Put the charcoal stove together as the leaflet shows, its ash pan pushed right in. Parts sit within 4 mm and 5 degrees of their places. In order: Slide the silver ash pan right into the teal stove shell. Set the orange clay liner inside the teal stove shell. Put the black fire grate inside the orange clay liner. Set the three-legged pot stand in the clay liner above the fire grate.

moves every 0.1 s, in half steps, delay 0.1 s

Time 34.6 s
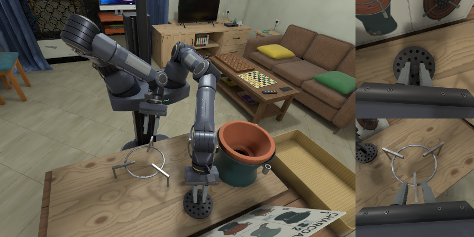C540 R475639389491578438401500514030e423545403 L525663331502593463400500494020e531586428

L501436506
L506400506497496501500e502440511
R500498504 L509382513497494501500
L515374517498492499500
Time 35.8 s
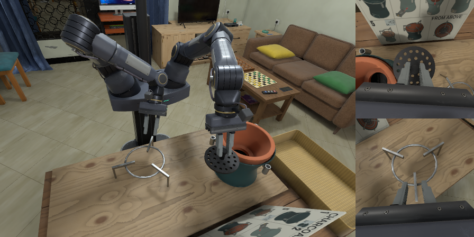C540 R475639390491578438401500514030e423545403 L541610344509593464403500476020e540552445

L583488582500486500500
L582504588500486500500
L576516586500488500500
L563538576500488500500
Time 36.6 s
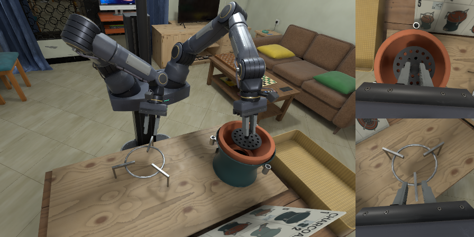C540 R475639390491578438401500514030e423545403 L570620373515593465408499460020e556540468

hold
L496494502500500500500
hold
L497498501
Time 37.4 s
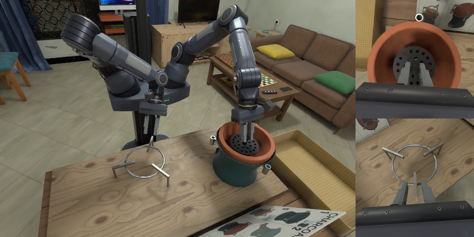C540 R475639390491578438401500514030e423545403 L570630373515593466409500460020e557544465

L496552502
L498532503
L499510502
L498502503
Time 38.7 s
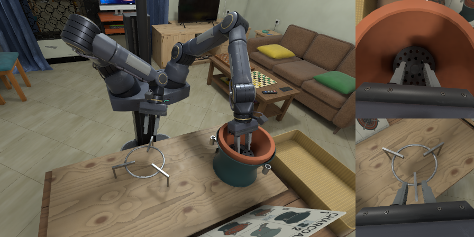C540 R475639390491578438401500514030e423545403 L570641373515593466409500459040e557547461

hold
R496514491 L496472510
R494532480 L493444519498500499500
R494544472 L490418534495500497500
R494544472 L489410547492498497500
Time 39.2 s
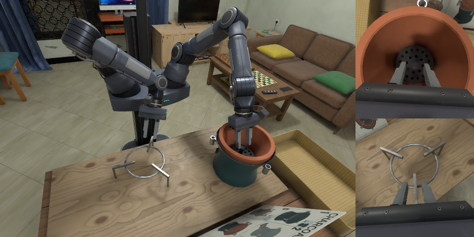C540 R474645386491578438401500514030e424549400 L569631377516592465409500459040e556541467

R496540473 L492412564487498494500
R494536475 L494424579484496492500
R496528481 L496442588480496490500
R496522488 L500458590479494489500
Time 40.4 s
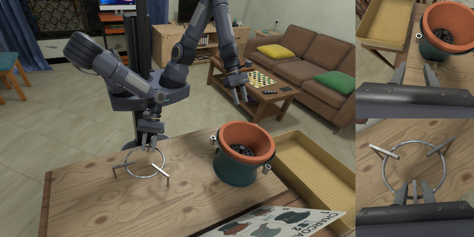C540 R473655379491578438401500514030e425556396 L577619429531575442412500453040e539519515

L504494527
hold
L499500502
L497498501
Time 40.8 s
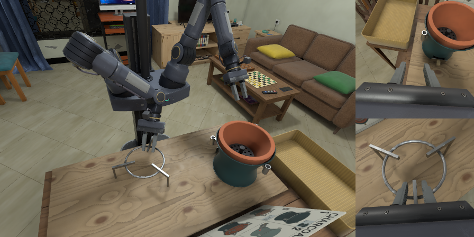C540 R473655379491578438401500514030e425556396 L578618432532574441412500452040e538518518

R499498502500500500470
hold
hold
hold
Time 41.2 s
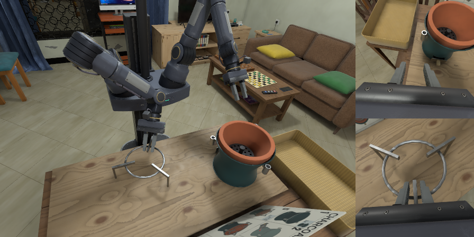C540 R473655379491578438401500514016e425556396 L578618432532574441412500452040e538518518

hold
hold
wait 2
R502472501498494499500
R507440500498486499500
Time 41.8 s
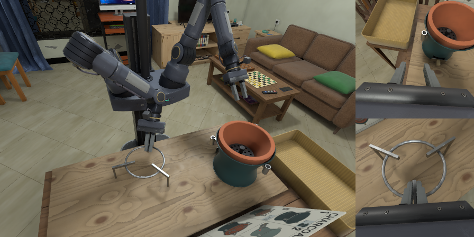C540 R474653380492578438401500512008e424554397 L578618432532574441412500452040e538518518

R519408496498476499500e453440536
R528392497498468499500e447436547
R535392497497464501500
R541394495497462501500
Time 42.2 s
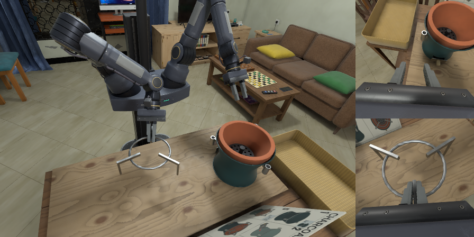C540 R478636379504578438400500494008e416545403 L578618432532574441412500452040e538518518

R545402496497462501500
R551404495497462498500
R554410497497462498500
R560412498497462498500e484490514
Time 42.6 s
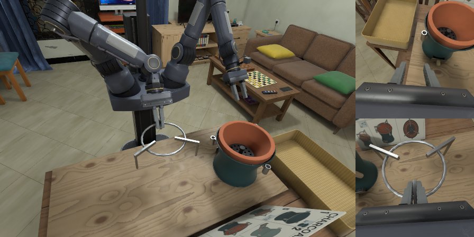C540 R488616378521578442406501467008e407535413 L578618432532574441412500452040e538518518

R567418500496462500500
R573430501497462501500
R583440501498462499500
R587450501497462498500
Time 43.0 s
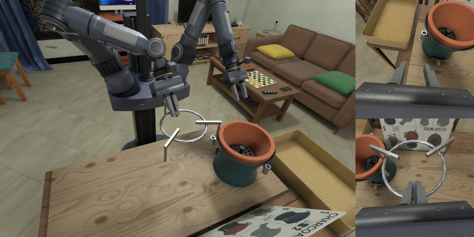C540 R505600377538579451421500439008e407535412 L578618432532574441412500452040e538518517

R587464501497462498500
R587474501497462498500
R590482500499462497500
R587488498499462497500
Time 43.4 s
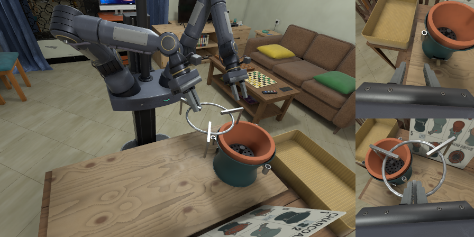C540 R524594377550579463441500420008e417543404 L578618432532574441412500452040e538518517

R587496498498462496500
R587502498497462498500
R582510498498462499500
R582518498499462497500
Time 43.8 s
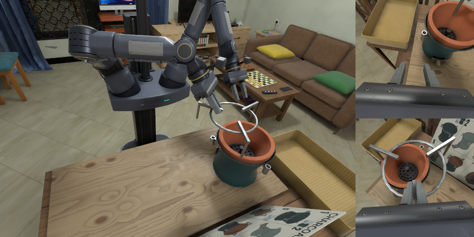C540 R543596377558579479465500406008e431554398 L578618432532574441412500452040e538518518

R573536497498464496500
R563550498498470496500
R539550499499480497500
R517542499499490497500
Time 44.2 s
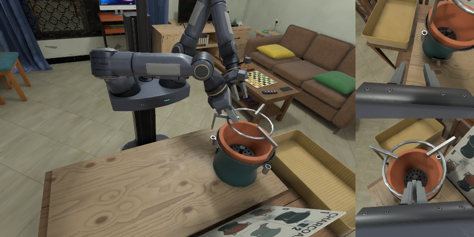C540 R556606376561579492487500401008e443567395 L578618432532574441412500452040e538518518

R502522501
hold
hold
R497494501
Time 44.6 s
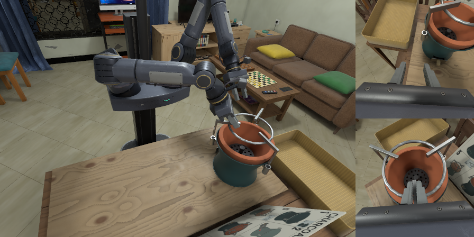C540 R557609376562578492488500401008e443569394 L578618432532574441412500452040e538518518

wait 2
R497496501500500496500
R494494501
R494494501499500497500
hold
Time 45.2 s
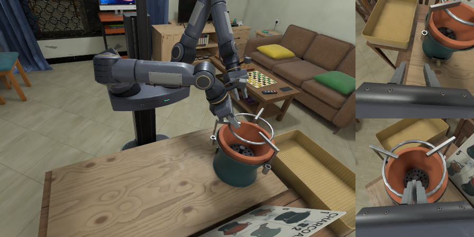C540 R557609376562578493488500401008e443569394 L578618432532574441412500452040e538518518

hold
hold
R499498502
R500502500498500496500
R500506500
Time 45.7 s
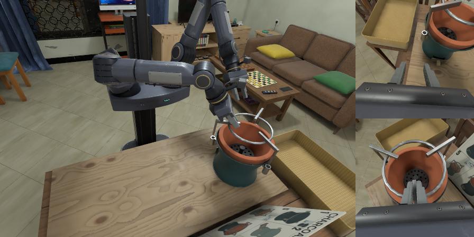C540 R557609376562578492488500401008e443569394 L578618432532574441412500452040e538518518

R497506501
R497506501
R497506501
R497508501
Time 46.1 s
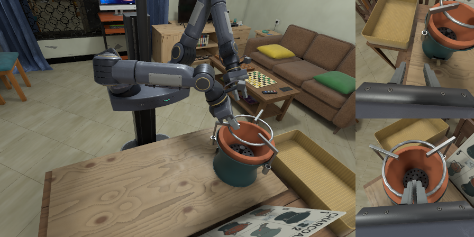C540 R557612375563577492488499401008e443570393 L578618432532574441412500452040e538518518

R497506501
R497506501
R496506502
R496508502
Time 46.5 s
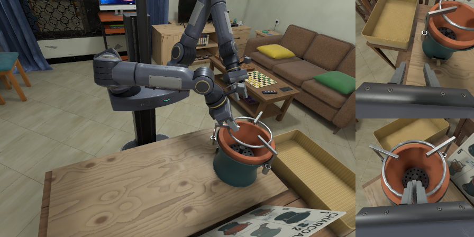C540 R557614375563577492488499401008e442571393 L578618432532574441412500452040e538518518

R499506502
R499506502
R499506502
R496506502
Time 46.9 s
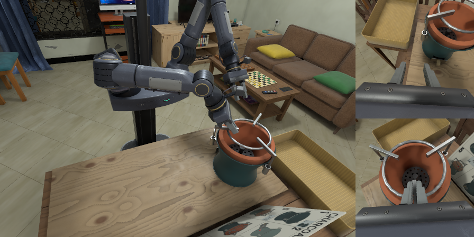C540 R557616375563577492488499401008e443572393 L578618432532574441412500452040e538518518

R496506502
R497506501
R497508501
R497504501
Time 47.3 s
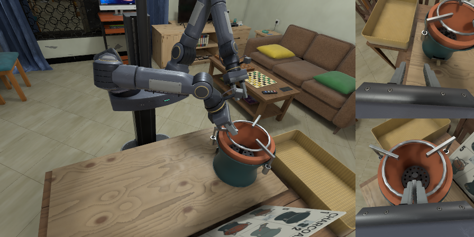C540 R557619375563577492488499401008e442573392 L578618432532574441412500452040e538518518

hold
hold
R499498502500500500522
hold
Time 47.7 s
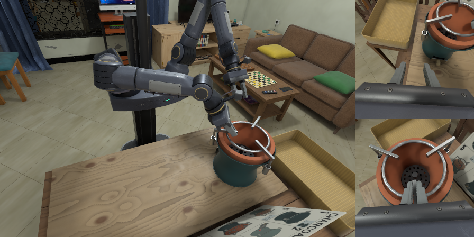C540 R557619375563578492488499401008e443573392 L578618432532574441412500452040e538518518

hold
hold
hold
hold
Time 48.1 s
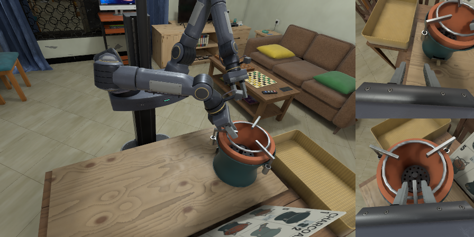C540 R557619375563577492488499401030e443573392 L578618432532574441412500452040e538518518

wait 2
R483476504
R469450504
R456424503
R447416502e454466501
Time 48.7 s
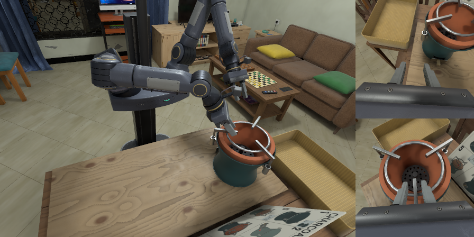C540 R553613376563577492488499401030e438568393 L578618432532574441412500452040e538518518

R431426501
R415446500
R405462511
R406472521
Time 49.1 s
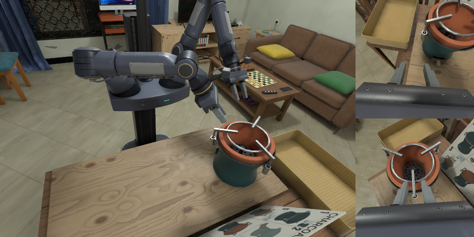C540 R538599376563577492488499401030e422561393 L578618432532574441412500452040e538518518

R425478521
R450478515
R476486508
hold
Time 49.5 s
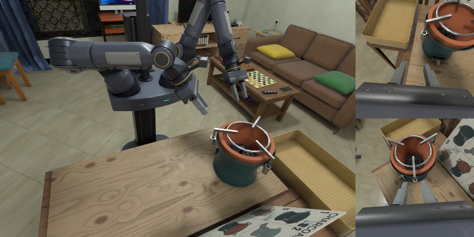C540 R525594379563577492488499401030e411557395 L578618432532574441412500452040e538518518

hold
hold
hold
R499498502
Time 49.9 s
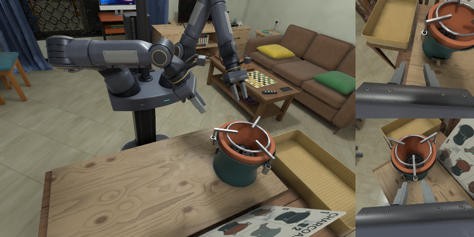C540 R525595379563578492488499401030e411558395 L578618432532574441412500452040e538518518

hold
hold
hold
hold
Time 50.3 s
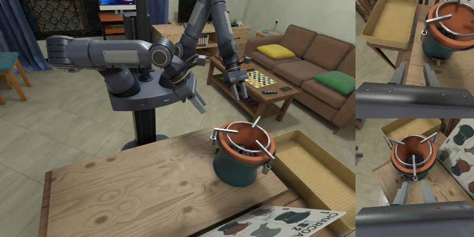C540 R525594379563578492488499401030e411558395 L578618432532574441412500452040e538518518

done
